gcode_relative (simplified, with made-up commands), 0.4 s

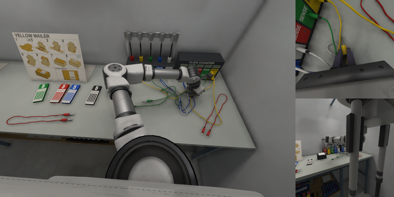R 727 -286 17, 25 -45 -86, -87 -50 1, 14. Base. Head 4 54. Camera 242 5 584, 59 4 -81, 6 -100 0

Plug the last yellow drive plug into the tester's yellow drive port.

G91 G1 X-2.8 Y-0.9 Z23.1 A0.0 B0.0 C0.0 S0.5
